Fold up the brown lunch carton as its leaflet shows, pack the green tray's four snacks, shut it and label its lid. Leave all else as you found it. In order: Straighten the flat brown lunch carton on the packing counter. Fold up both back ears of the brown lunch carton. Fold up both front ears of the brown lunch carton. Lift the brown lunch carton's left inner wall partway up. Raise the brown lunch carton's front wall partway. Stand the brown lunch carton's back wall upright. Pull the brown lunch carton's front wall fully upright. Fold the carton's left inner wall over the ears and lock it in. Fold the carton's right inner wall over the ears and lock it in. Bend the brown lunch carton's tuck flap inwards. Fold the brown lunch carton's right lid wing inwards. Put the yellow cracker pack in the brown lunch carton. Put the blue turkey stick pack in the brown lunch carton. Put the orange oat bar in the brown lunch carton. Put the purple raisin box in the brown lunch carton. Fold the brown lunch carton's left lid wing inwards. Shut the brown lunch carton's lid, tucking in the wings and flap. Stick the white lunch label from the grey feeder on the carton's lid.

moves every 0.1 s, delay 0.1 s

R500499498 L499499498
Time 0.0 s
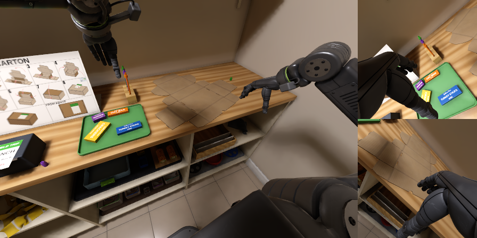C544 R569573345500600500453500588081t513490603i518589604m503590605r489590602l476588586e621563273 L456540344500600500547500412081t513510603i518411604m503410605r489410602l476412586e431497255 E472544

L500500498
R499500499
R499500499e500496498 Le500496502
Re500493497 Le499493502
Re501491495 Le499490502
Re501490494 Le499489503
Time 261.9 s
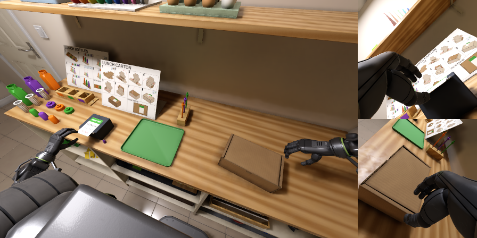C548 R615622307497600496419500559040t513513604i518566605m503566605r489566602l477568592e629550229 L375637344529550582484587453030t513482605i517439605m503439605r490439602l477437592e399606248 E521548

L505507515500500501500
L505503514
L505501512
L503500508
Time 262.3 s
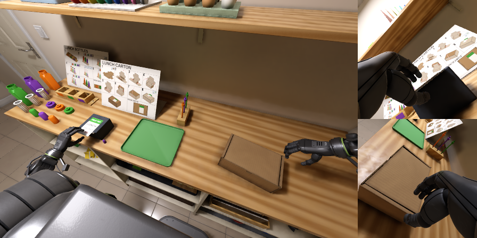C548 R615622306497600496419500559040t513513604i518566605m503566605r489566602l477568592e629550229 L377640350529550582483587453030t513482605i517439605m503439605r490439602l477437592e400607254 E521548

hold
L500499500
hold
hold
Lt500494499i500504500m500504500r500505500l500504500
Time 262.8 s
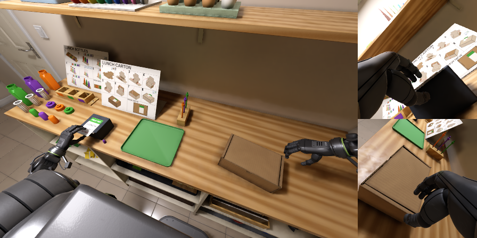C548 R615622306497600496419500559040t513513604i518566605m503566605r489566602l477568592e629550229 L378640351529550582483587453030t513482605i517439605m503439605r490439602l477437592e400607254 E521548

hold
Lt500494500i500504500m500504500r500505500l500504500
Li500504500m500504500r500505500l500505500
Lt500497500i500504500m500504500r500505500l500505500
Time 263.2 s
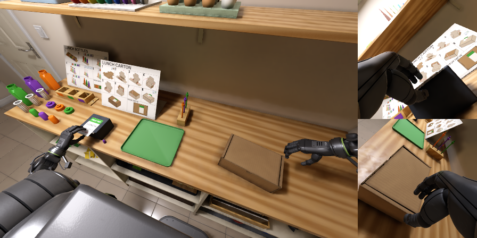C548 R615622306497600496419500559040t513513604i518566605m503566605r489566602l477568592e629550229 L378640351529550582483587453019t513476605i517444605m503444605r490445602l477442592e400608254 E521548

Lt500496500i500504500m500504500r500505500l500506500
Lt500496500i500504500m500504500r500505500l500506500
Lt500496500i500504500m500504500r500505500l500506500
Lt499496500i500504500m500504500r500505500l500506500
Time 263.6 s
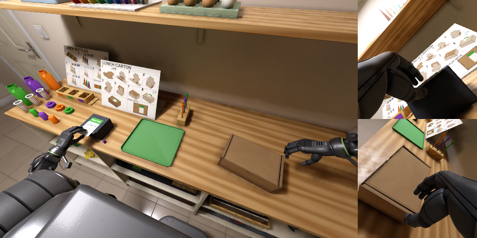C548 R615622306497600496419500559040t513513604i518566605m503566605r489566602l477568592e629550229 L378640351529550582483587453010t513472605i517449605m503449605r490451602l477449592e400608254 E521548

Lt499496500i500505500m500505500r500505500l500506500
Lt500496500i500505500m500505500r500505500l500505500
Lt500495500i500505500m500505500r500504500
Lt500495500i500503500m501500500r500500499
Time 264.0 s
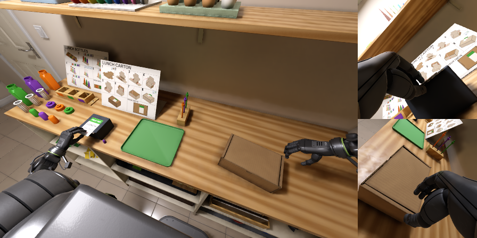C548 R615622306497600496419500559040t513513604i518566605m503566605r489566602l477568592e629550229 L377640351529550582483587453003t512469605i517453606m503453606r489455603l477455592e400608254 E521548

Lt501490496i500505498m501503498r500502499l500502500
Lt504473486i499514493m501507496r501505498
Lt507462473i498523487m501513493r501506497
Lt507463472i498525485m501514492r501508496
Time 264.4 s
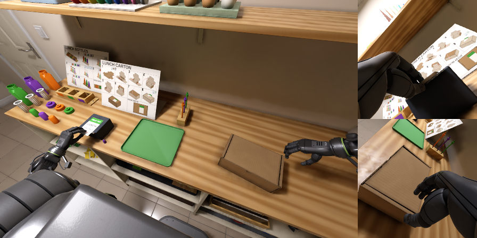C548 R615622307497600496419500559040t513513604i518566605m503566605r489566602l477568592e628550230 L377640351529549582483587454000t513463603i517454605m504453605r490455602l477457592e400607255 E521548

Lt507464473
Lt507465474i498524486m499514492
Lm503514493
Lt507465474
